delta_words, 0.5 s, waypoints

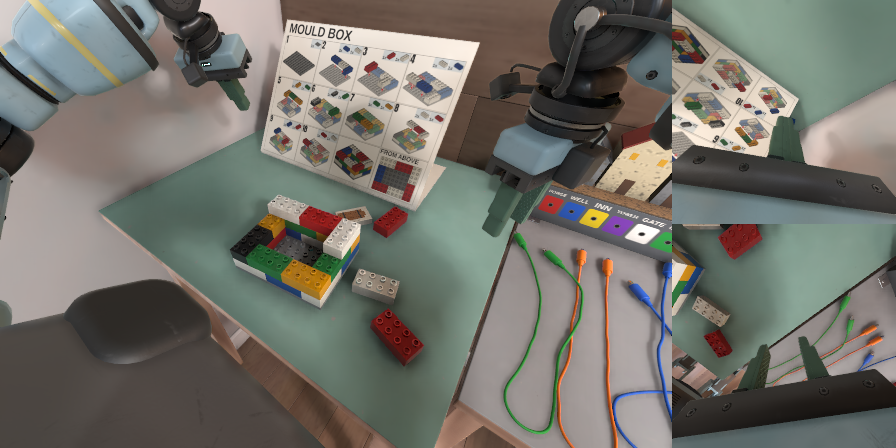R 217 242 267, -1 100 -1, 87 2 50, 41. L -188 216 584, 21 90 39, -97 14 20, 0. Base. Head 38 43. Camera 371, 0 69 73, 100 0 0

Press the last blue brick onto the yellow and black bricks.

R down 1 tipaway 0 L left 24 down 36 away 67 tipnear 2 ccw 32 tipright 20 open 1 B500500500 E499500
